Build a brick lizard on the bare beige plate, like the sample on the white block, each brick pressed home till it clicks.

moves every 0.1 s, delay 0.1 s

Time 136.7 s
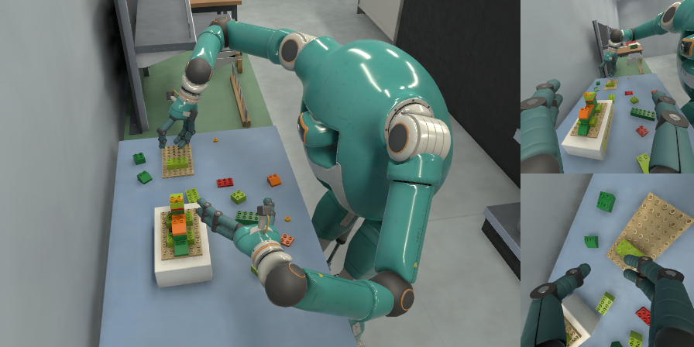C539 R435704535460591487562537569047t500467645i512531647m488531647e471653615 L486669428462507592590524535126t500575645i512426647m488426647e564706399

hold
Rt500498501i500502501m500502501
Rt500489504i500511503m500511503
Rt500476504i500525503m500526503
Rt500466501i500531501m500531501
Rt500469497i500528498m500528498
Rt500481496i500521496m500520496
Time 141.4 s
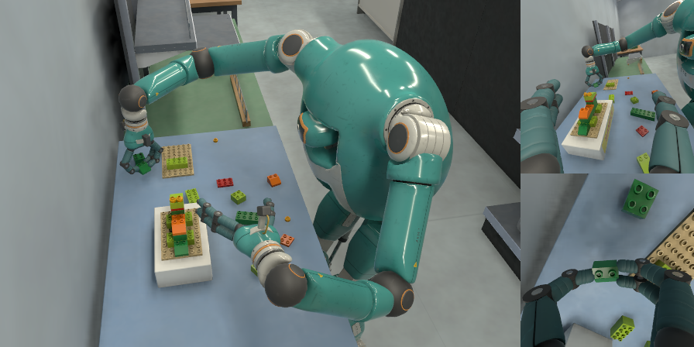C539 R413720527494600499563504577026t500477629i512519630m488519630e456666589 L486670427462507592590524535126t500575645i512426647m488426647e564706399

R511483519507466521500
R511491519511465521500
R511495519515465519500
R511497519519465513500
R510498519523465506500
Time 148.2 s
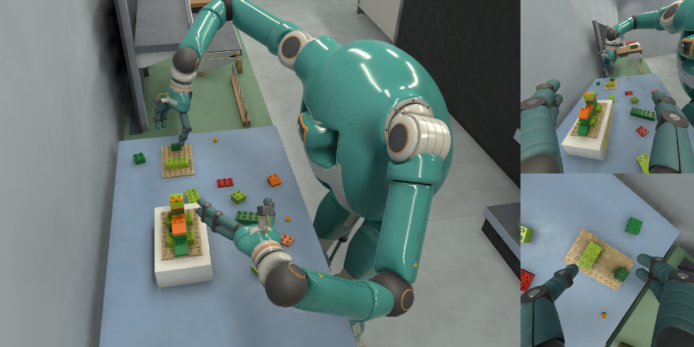C539 R433703546471595492437487576083t500449645i512550646m488550646e476632620 L486669428462507592590524535126t500575645i512426647m488426647e564706399

R504501473485530506500
R503500479489521504500e488514489
R502500486493513502500
hold
R501501498
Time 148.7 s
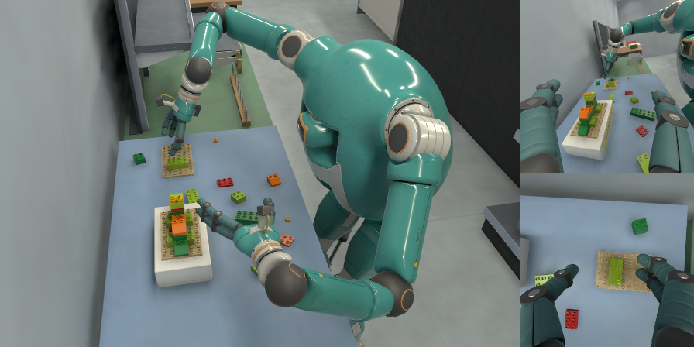C539 R435703535459591488473501596083t500449646i512550646m488550646e470641615 L486669428462507592590525535126t500575645i512426647m488426647e564706399

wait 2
Rt500499500
Rt500495501i500505501m500505501
Rt500487502i500513502m500513502
Rt500483501i500516501m500519501
Rt500484500i500515500m500518499
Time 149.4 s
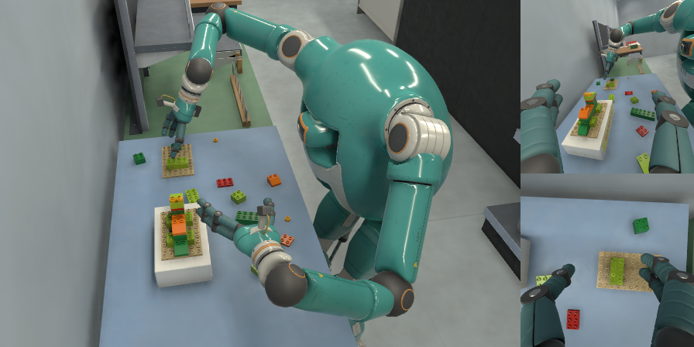C539 R435703534459591488473501596101t500440647i512559648m488559648e469641615 L486669428462507592590524535126t500575645i512426647m488426647e564706399

Rt500488498i500512498m500512498
Ri500508499
hold
Rm500501500
R502501497t500507500i500493500m500494500
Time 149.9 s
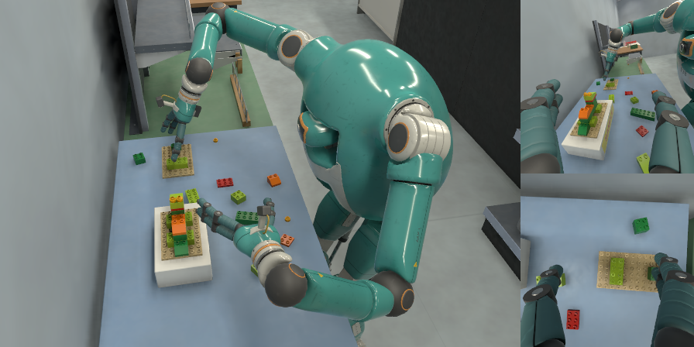C539 R435703534459591488473501596126t500426645i512574647m488574646e469641615 L486669428462507592590524535126t500575645i512426647m488426647e564706399

R507504486499500497500t500513500i500487500m500487500
R513507474497499494500t500512500m500488500
R518510462490497492500t500509500i500490500m500489500
R521512455488496490500t500506500i500489500m500488500
R523514453496498487500t500505500i500489500m500489500
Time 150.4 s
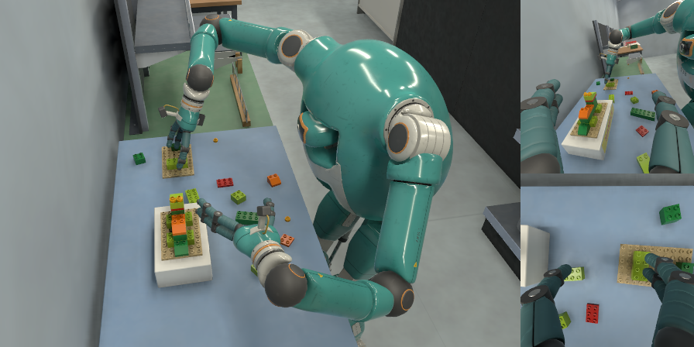C539 R441707521468592478471512595102t500440646i512560647m488559647e465648609 L486670428462507592590524535126t500575645i512426647m488426647e564706399

R522514456507499484500t500505500i500496500m500495500
R518515462517499481500t500506500i500496500m500497500
R514515471520499482500t500500501i500497500m500496500
R509515483514500488500t500496500i500500499m500499500
R504514494506500495500t500503500i500499500
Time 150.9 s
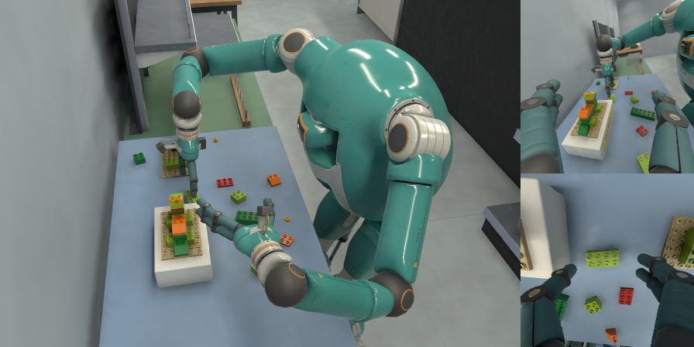C539 R451715502497600497472502596087t500445646i512550647m488549647e452662580 L486670427462507592590524535126t500575645i512426647m488426647e564706399

Rt500511499i500493500m500493500
R500503500t500502499i500499500m500501500
Rt500501499m500501500
hold
hold
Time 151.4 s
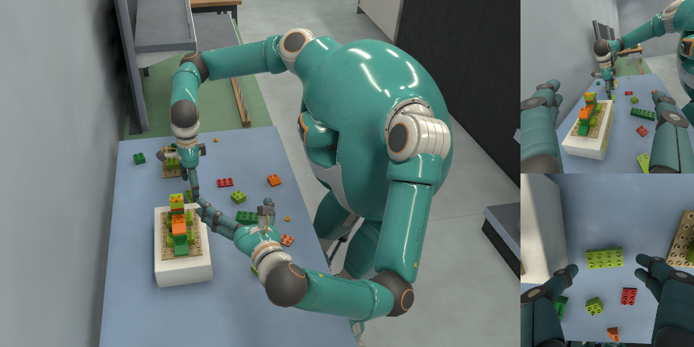C539 R452718501500600500472500596083t500449645i512549647m488549647e451664576 L486670427462507592590524535126t500575645i512426647m488426647e564706399

R499507498500498500500t500501500i500498500m500499500
R499513496500496500500t500505500i500495500m500495500
R500515497
R500513498500498500500i500495500m500495500
R500511500t500502500i500495500m500495500
R500508500t500502500i500495500m500495500
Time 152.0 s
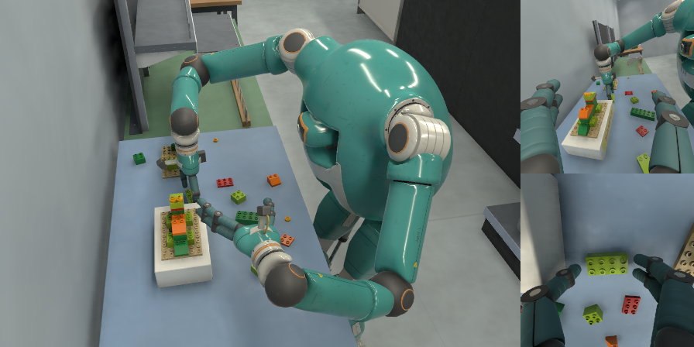C539 R451724500500600500468500595074t500454645i512545647m488545647e452667574 L486670428462507592590524535126t500575645i512426647m488426647e564706399

Rt500503500i500495500m500495500
Rt500505500i500495500m500495500
Rt500505500i500495500m500495500
Rt500505500i500495500m500495500
Rt500500501i500495500m500495500
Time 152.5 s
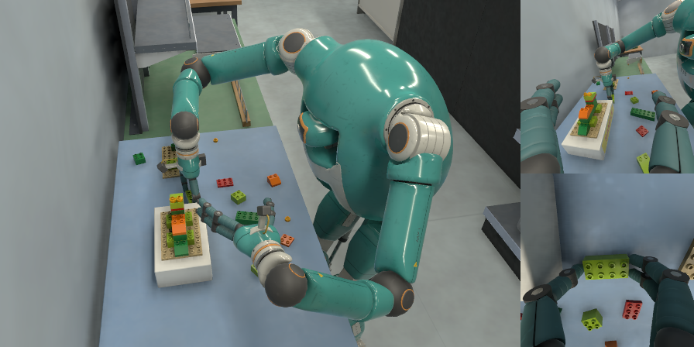C539 R451726500500600500468500595062t500458645i512538647m488538647e452668574 L486669428462507592590524535126t500575645i512426647m488426647e564706399

Rt500506499m500496499
Rt500520497i500487498m500487498
Rt500533491i500479495m500479495
R500498500t500534490i500475494m500475494
R500486501t500535489i500473493m500473493
R499472503499502501500t500534490
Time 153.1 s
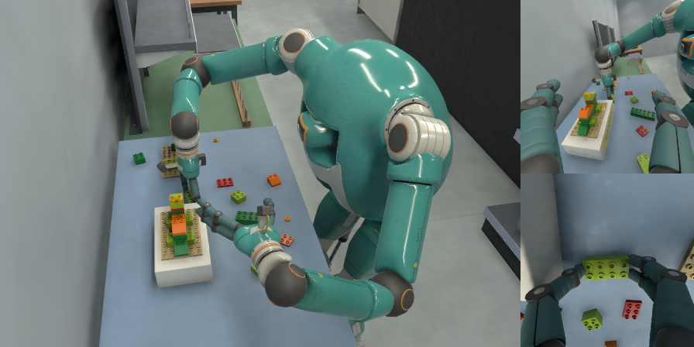C539 R451725500500600500468500595057t500461645i512536647m488536647e452668575 L486670428462507592590524535126t500575645i512426647m488426647e564706399

R497463512498510506500
R495462522496519511500
R492471531494527516500
R489484536494531519500
R487494537495534517500
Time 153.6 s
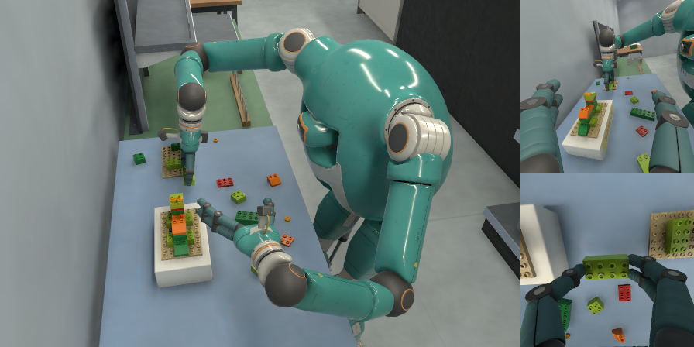C539 R449709509484599496493502600057t500462645i512536647m488536647e453659585 L486669428462507592590524535126t500575645i512426647m488426647e564706399

R486498537496537512500
R486500537497539505500
R486501538496540501500e510492521
R487501539495539497500e512488524
R488500539494538493500
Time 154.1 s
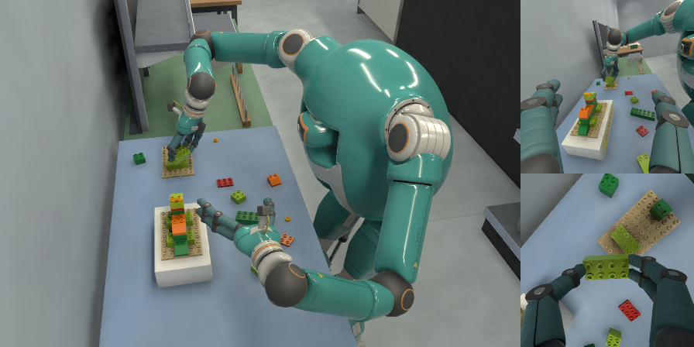C539 R441707529467594509556512582057t500462645i512536647m488536647e458655598 L486670427462507592590524535126t500575645i512426647m488426647e564706399

R489502539492536488500
R488504539489533486500
R488512537488529487500
R489518532489525490500
R493521520493516495500
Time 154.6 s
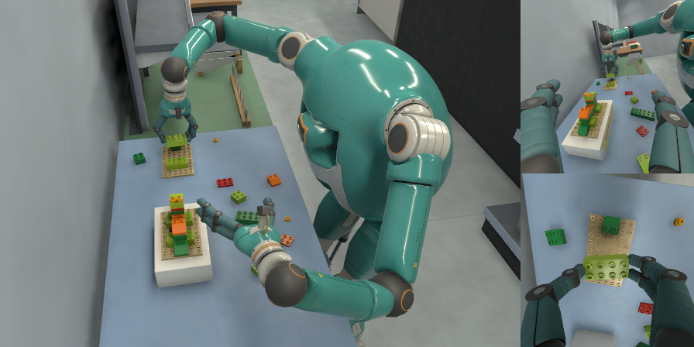C539 R436709550493600507595505530057t500462645i512536647m488536647e469646614 L486669428462507592590525535126t500575645i512426647m488426647e564706399

R497518507497506499500
R500511501
R500504500500500500500
hold
hold
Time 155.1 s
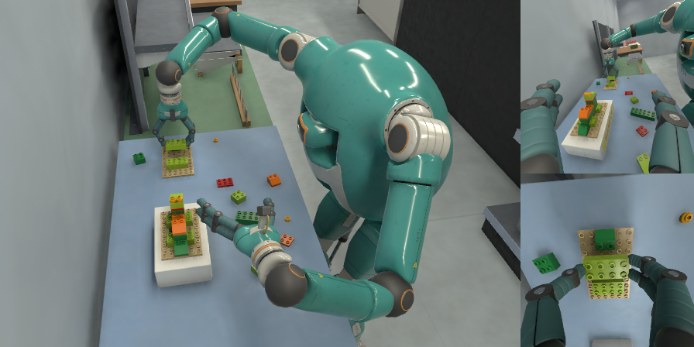C539 R434717555498600500599502515057t500462645i512536647m488536647e473646618 L486670428462507592590524535126t500575645i512426647m488426647e564706399

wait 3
R500503499501500499500
R499506499502500498500
R499507499
R500507501501500499500
R500508501
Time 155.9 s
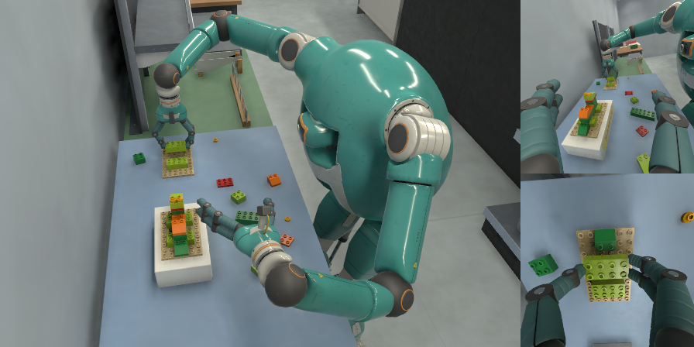C539 R434719555500600502599500515057t500462645i512536647m488536647e471648617 L486670428462507592590524535126t500575645i512426647m488426647e564706399

R500508501
R500507501
R500506501
R500505501
R500503501
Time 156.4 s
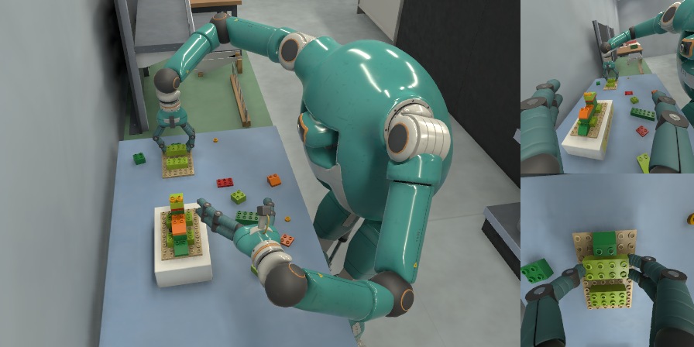C539 R434723556501600503599499515057t500462645i512536647m488536647e471650617 L486669428462507592590524535126t500575645i512426647m488426647e564706399

hold
R499502501
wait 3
R500501501
R499500502499500501500
hold
hold
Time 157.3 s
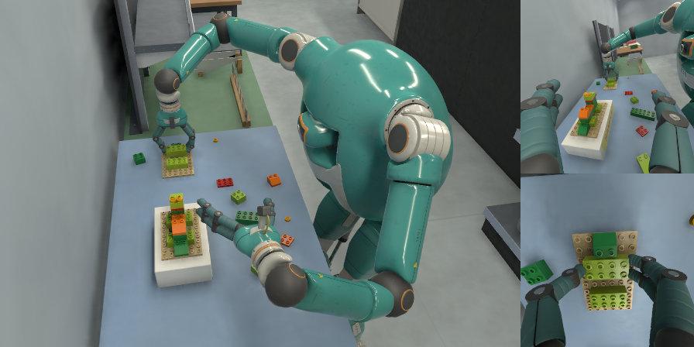C539 R434723556500600502599500515057t500461645i512536647m488536647e472650617 L486670427462507592590524535126t500575645i512426647m488426647e564706399

R500501500
R500502500
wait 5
R500503500
R500505500
R500508500
R500510500
R500512500
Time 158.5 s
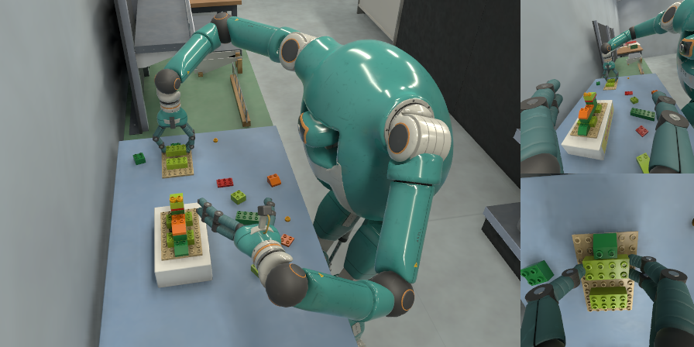C539 R434724556499600502599500515057t500462645i512536646m488536646e472650617 L486669428462507592590525535126t500575645i512426647m488426647e564706399

R500514500
R501515500
R501516500
R501518500
R498501500500500500500
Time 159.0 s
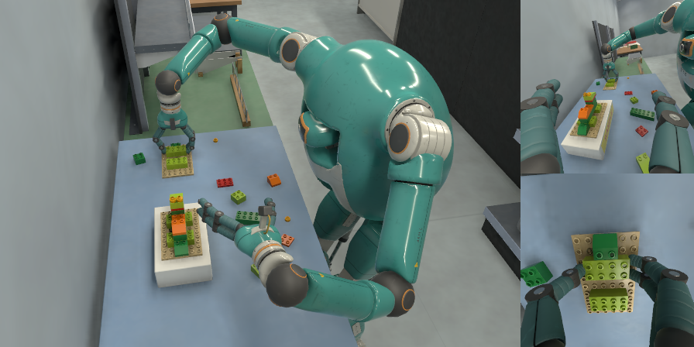C539 R433725556499600502599501515057t500462645i512536646m488536646e472651617 L487669428462507592590525535126t500575645i512426647m488426647e564706399

R500501500500500499500
hold
hold
hold
hold
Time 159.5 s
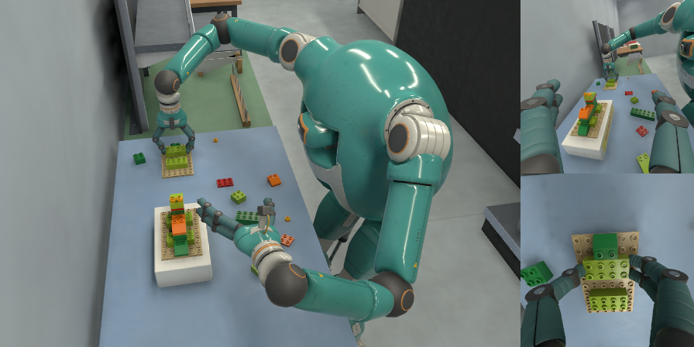C539 R433724556500600502599500516057t500461645i512536646m488536646e472651617 L486670428462507592590524535126t500575645i512426647m488426647e564706399

Rt500532491i500474494m500474494
R501502500t500516497i500487498m500487498 L500501500
R501501500t500499500i500500501m500500501
Rt500498500i500502500m500502500
R501499500t500498500i500503500m500503500
R501496500t500498500i500504500m500504500
R501491500t500494500i500507500m500507500
R502481497500499500500
R506475492500497501500t500497500
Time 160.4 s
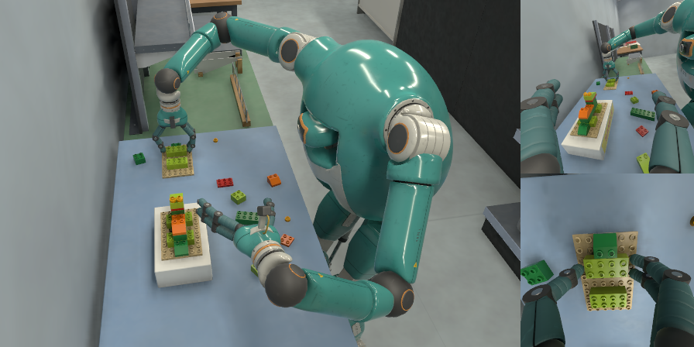C539 R434722556500600502599500515067t500457645i512541647m488541646e472649617 L486670428462507592590524535126t500575645i512426647m488426647e564706399

R518477477500493504500
R529483462499488508500
R532491453497483509500
R531498451495480508500
R531501451494479504500
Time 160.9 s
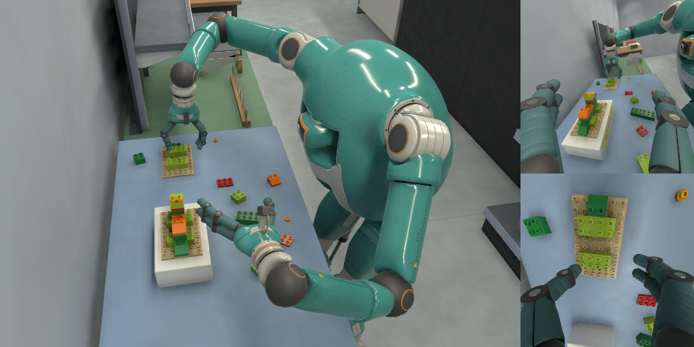C539 R444712541490599499594510532074t500454645i512545646m488545646e469650614 L486670428462507592590525535126t500575645i512426647m488426647e564706399

R531501452495477501500
R532500453497476499500
R533500454500475498500
R534500454501475499500
R535500455501476500500
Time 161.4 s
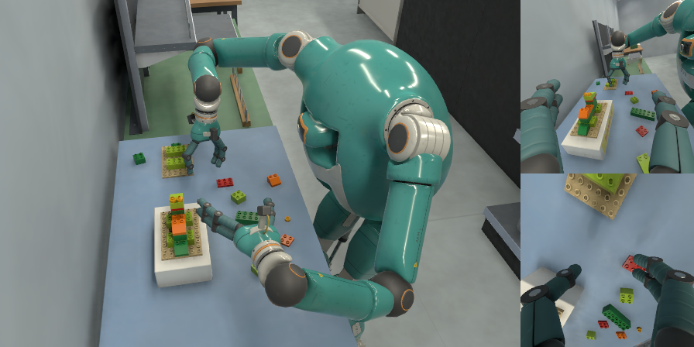C539 R461712515491599488572515568074t500454645i512545646m488545646e458664596 L486670428462507592590524535126t500575645i512426647m488426647e564706399

R538500457503477499500
R540500458505477498500e486501435
R542501458507478498500e489490430
R542501459507481498500e494483429
R539506461507484498500e502489433
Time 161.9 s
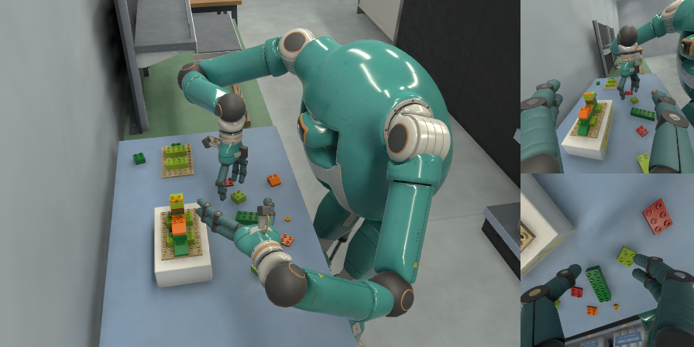C539 R481713492497600492537508593074t500454645i512545646m488545646e450668562 L486670428462507592590524535126t500575645i512426647m488426647e564706399

R533511465506487499500
R520514477503492499500
R508515490500496499500
R502510498
R500504500
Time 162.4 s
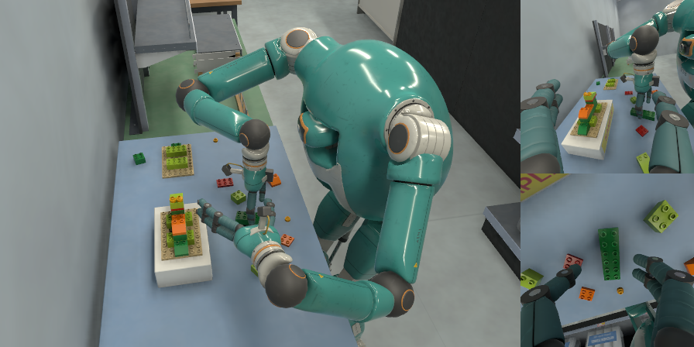C539 R495718477500600501518499598074t500454645i512545646m488545646e453667538 L486670427462507592590524535126t500575645i512426647m488426647e565706399

hold
hold
hold
R498504504500499500500t500505500i500496500m500495500
R496508507500497501500t500506500i500495500
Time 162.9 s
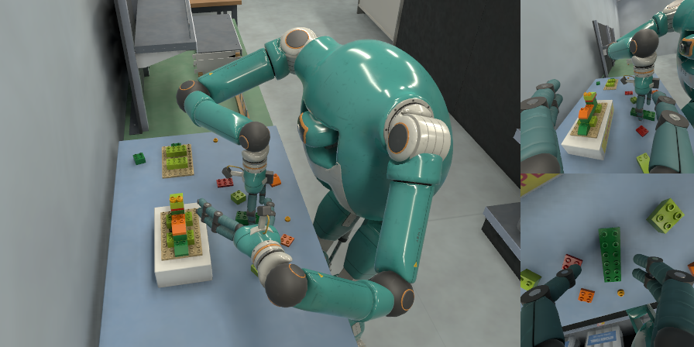C539 R495719477500600500517500599074t500454645i512545646m488545646e453668538 L486670428462507592590524535126t500575645i512426647m488426647e565706399

R497512505i500495500m500495500
R498514501500499500500t500505500i500495500m500495500
R499512500t500505500i500495500m500495500
R500508500i500495500m500495500
Rt500505500i500495500m500495500
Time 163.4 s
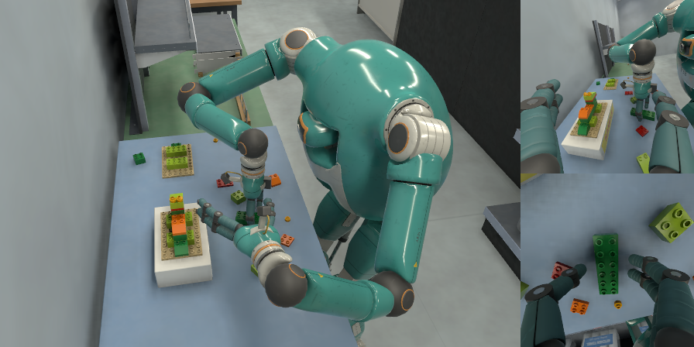C539 R494725479500600500515500599058t500462645i512537646m488537646e453671541 L486670428462507592590524535126t500575645i512426647m488426647e565706399

Rt500504500i500495500m500495500
R500500500t500504500i500495500m500495500
Rt500504500i500495500m500495500
Rt500504500i500495500m500495500
Rt500504500i500495500m500495500
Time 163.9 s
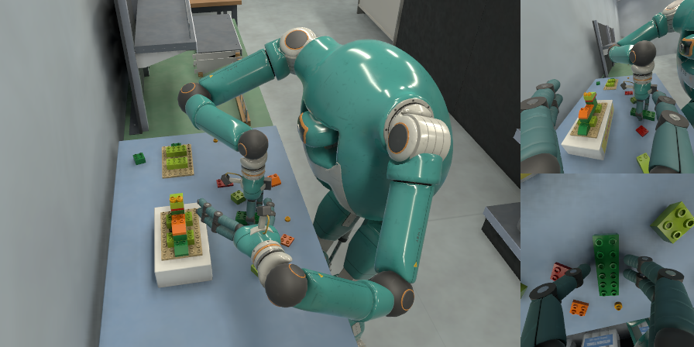C539 R494726479500600500514500599045t500468645i512531647m488530646e453671541 L486670428462507592590524535126t500575645i512426647m488426647e565706399

Rt500504500i500495500m500495500
Rt500504500i500495500m500495500
Rt500504500i500495500m500496500
Rt500504500i500495500m500496500
Rt500504500i500495500m500496500
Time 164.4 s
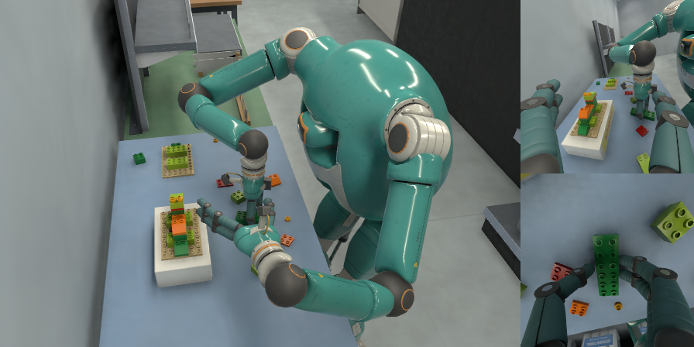C539 R494726479500600500514500599033t500474645i512523647m488523646e453671541 L486670428462507592590524535126t500575645i512426647m488426647e565706399

Rt500504500i500495500m500496500
Rt500499500i500499500m500501500
Rt500511497i500491497m500492498
R500498500t500523491i500483493m500483494
R500486500t500531485i500476490m500476490
R498472502499501500500t500529486
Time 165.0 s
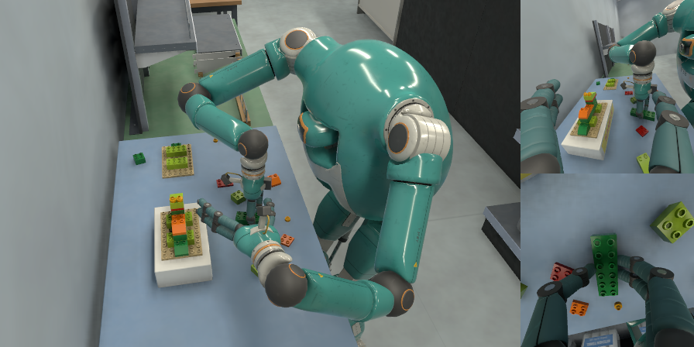C539 R494726479500600500515500599026t500477645i512520646m488521646e453671541 L486670428462507592590524535126t500575645i512426647m488426647e565706399

R490461511498505500500t500529486i500475490m500476490
R480458522496510500500
R469470532494515501500
R461486537493519501500
R457496539492522501500
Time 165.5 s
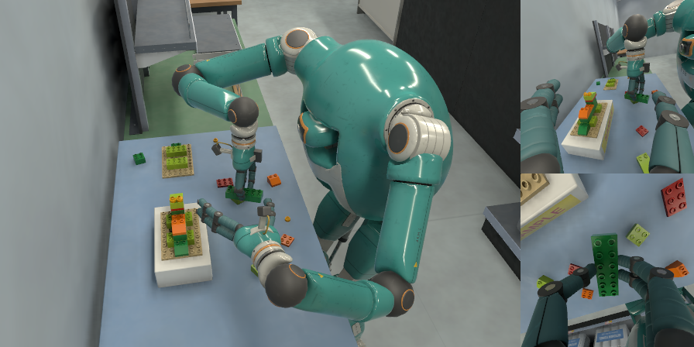C539 R486708487499600494528506596025t500478644i512520646m488520646e449661553 L486670427462507592590524535126t500575645i512426647m488426647e565706399

R457499539493524502500
R459500540495525501500
R461500541497526500500
R463500543498527501500e519479554
R465500544499527501500e521476548
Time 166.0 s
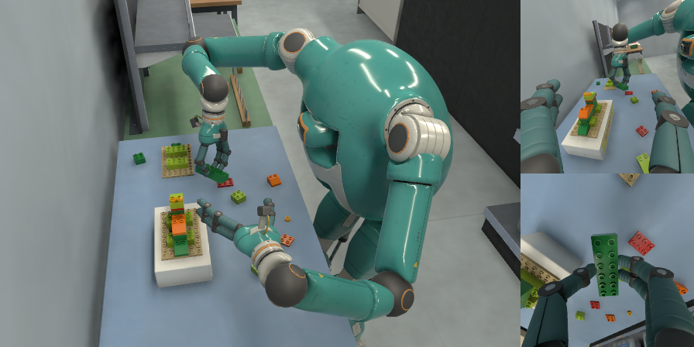C539 R464707509492599485566516573025t500478644i512520646m488520646e454656590 L486670428462507592590524535126t500575645i512426647m488426647e565706399

R467500545502526500500e521477540
R467500546504525499500
R466501546506523495500
R466503545506521492500
R468510540505518491500
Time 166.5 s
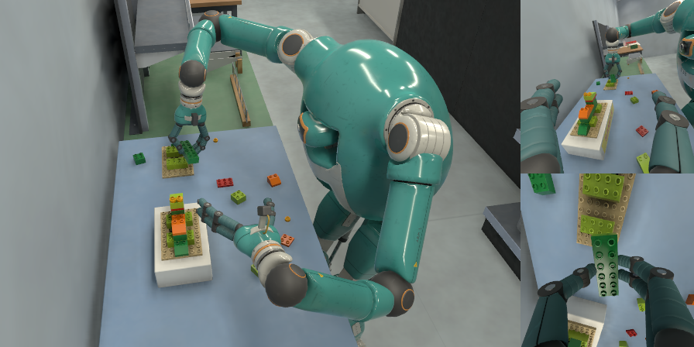C539 R446707533489599495593512535025t500478644i512520646m488520646e465644610 L486670428462507592590524535126t500575645i512426647m488426647e565706399

R473518533503514492500
R483521520501508495500
R493518507500503499500
R499511501
hold
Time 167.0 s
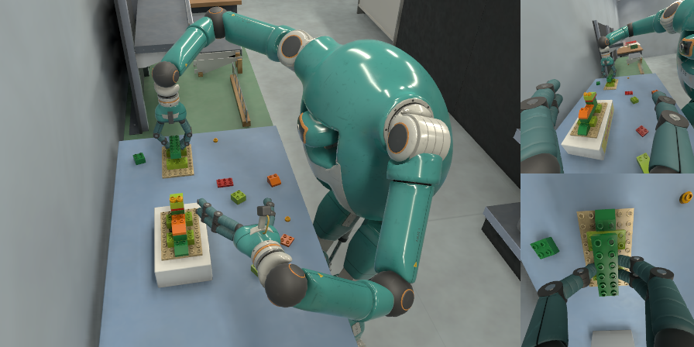C539 R435715548500600501599500515025t500478644i512520646m488520646e468644613 L486670428462507592590524535126t500575645i512426647m488426647e565706399

hold
hold
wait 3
R500503500500501498500
R501506501500502497500
R501506501
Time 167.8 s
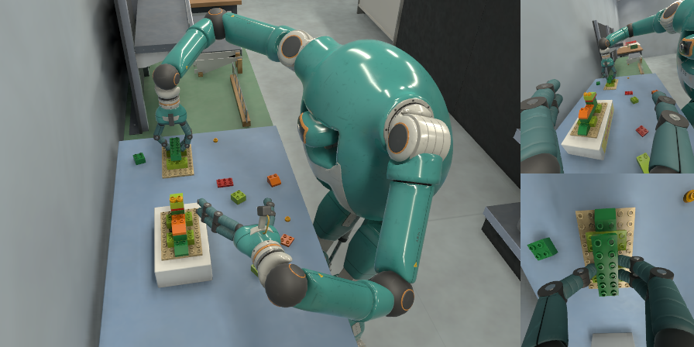C539 R435716548500600501599500514025t500478644i512520646m488520646e468645613 L486670428462507592590524535126t500575645i512426647m488426647e565706399

R500504500
R500503500
R500503500
hold
hold
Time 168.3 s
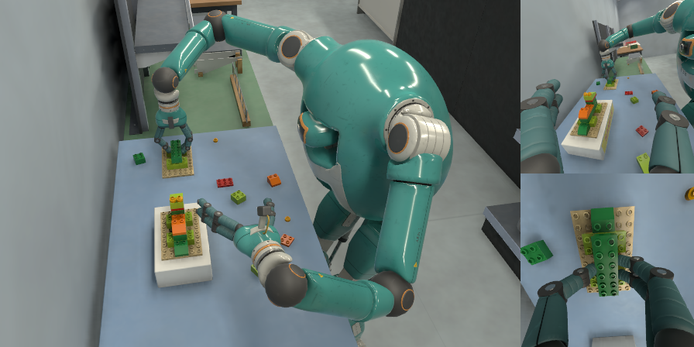C539 R435719548502600501599498513025t500478644i512520646m488520646e467646613 L486670428462507592590524535126t500575645i512426647m488426647e565706399

hold
hold
hold
R499500500501500499500
R499500501
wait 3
R500501500
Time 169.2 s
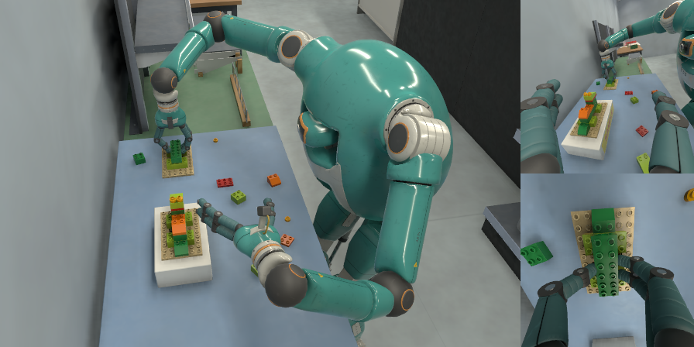C539 R435719548503600502599497513025t500478644i512520646m488520646e467647612 L486670428462507592590524535126t500575645i512426647m488426647e565706399

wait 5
R499502500
R499505500
R500507500
R500509500
R500511500
R500513500
